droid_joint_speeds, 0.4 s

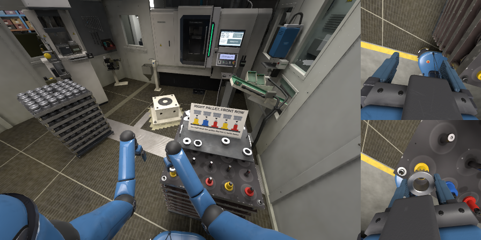R joints -37 20 96 0 -110 2, 467 77 201, 8 6 -99, 58 -82 0, 57. L joints 14 18 96 0 -114 -14, 519 323 178, 0 0 -100, 0 -100 0, 94. Torso joints 782. Base. Camera 114 6 911, 74 5 -67, 7 -100 0

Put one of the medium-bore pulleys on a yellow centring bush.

[0.00, -0.05, -0.09, 0.00, 0.13, 0.00, 0.54, 0.00, 0.00, 0.00, 0.00, 0.00, 0.00, 0.00, 0.000, 0.000, 0.000, 0.000]
